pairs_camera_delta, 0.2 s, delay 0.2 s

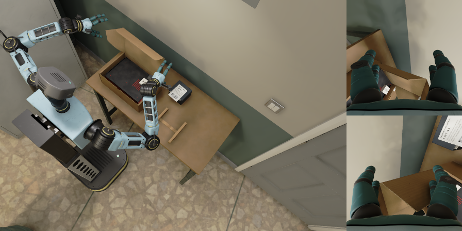R -50 -248 1381, 35 -54 77, -30 71 64, 112, tips 18 -67 131, 19 66 131, -19 66 131, -19 -66 131. L -445 -555 1470, 70 -24 67, 47 -56 -69, 112, tips 19 67 131, 19 -66 131, -19 -66 131, -19 66 131. Base. Camera 1486, 10 -38 -92

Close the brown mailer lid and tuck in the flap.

R: position x=+0 y=+0 z=+0 rotation rx=+0.1 ry=-0.1 rz=+0.1 index index_x=+0 index_y=+0 index_z=+0 middle middle_x=+0 middle_y=-1 middle_z=+0 ring ring_x=+0 ring_y=+0 ring_z=+0 | L: position x=+34 y=-24 z=+13 rotation rx=+0.3 ry=-3.2 rz=-5.3 thumb thumb_x=+0 thumb_y=-1 thumb_z=+0 index index_x=+0 index_y=+0 index_z=+0 middle middle_x=+0 middle_y=-1 middle_z=+0 ring ring_x=+0 ring_y=+0 ring_z=+0 | base forward=+0 left=+0 turn_left=+0.0
